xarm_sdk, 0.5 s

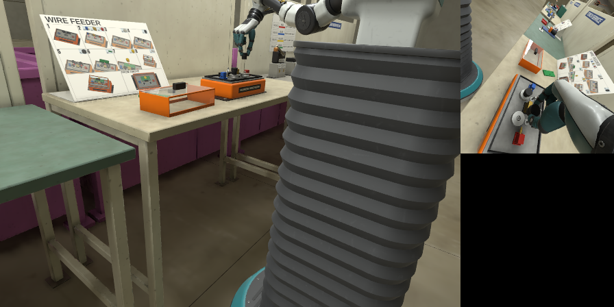R 572 -325 1024, 0 0 -100, 17 99 0, 12, tips 17 28 124, 16 64 126, 7 45 63, -10 43 56, -22 42 51. Base. Camera -147 739 1089, 54 -75 -38, -80 -60 6
arm.set_servo_cartesian([571.7, -324.8, 1023.6, 179.9, 0.0, 170.1])
arm.set_gripper_position(106)
arm.move_thumb(16.5, 27.5, 124.2)
arm.move_index(16.2, 63.9, 125.7)
arm.move_middle(6.6, 45.2, 62.9)
arm.move_ring(-10.0, 42.9, 56.0)
arm.move_little(-21.8, 42.1, 51.1)
base.move(0.0, 0.0, 0.0)

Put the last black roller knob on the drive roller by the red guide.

arm.set_servo_cartesian([569.4, -329.1, 1024.2, 179.8, 0.1, 170.0])
arm.set_gripper_position(0)
arm.move_thumb(18.1, 44.3, 119.3)
arm.move_index(18.3, 47.1, 120.4)
arm.move_ring(-10.1, 43.2, 55.8)
arm.move_little(-21.5, 42.1, 51.2)
